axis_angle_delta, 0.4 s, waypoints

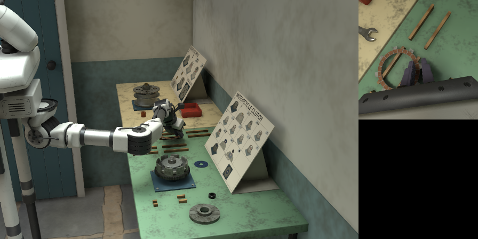R 810 321 27, 41 42 -81, 71 -70 -1, 16. Base. Camera 483 -1480 848, 17 91 -38, 98 -18 -1

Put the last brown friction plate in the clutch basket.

position: -0.7 -3.2 3.9; rotation: -0.04 0.02 -1.00 3.4; gripper: 0.0
base: 0.0 0.0 0.0
